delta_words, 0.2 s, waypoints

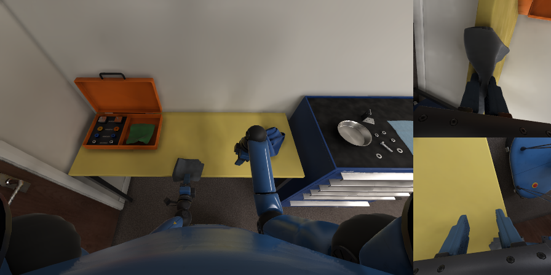R 159 774 373, -15 99 3, -17 0 -99, 46. L -101 876 310, 0 37 93, -1 -93 37, 15. Base. Head 0 57. Camera 887, 0 84 54, 100 0 0

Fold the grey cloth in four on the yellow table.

R right 0 L right 0 close 7 B500500500
